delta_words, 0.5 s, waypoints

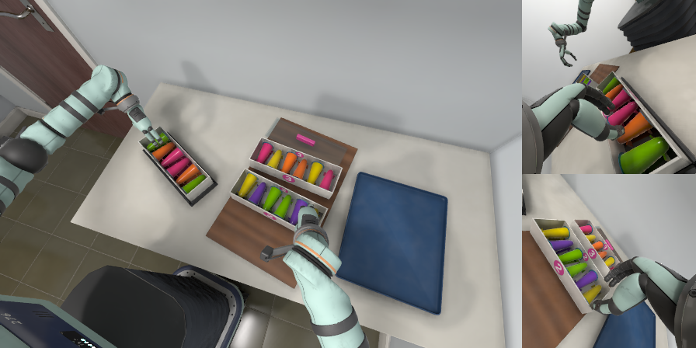R 72 589 131, 0 100 -1, 24 1 97, 38, tips 12 14 104, 18 65 105, 3 65 105. L -386 651 436, 7 99 -12, -72 13 68, 31, tips 12 -16 104, 18 -60 105, 3 -60 105. Base. Camera 760, -4 91 42, 100 5 0

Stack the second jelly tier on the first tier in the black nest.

R right 0 close 1t500500500i500500500m500500500 L up 9 away 1 tipaway 0 open 1t500500500i500499500m500500500 B500500500
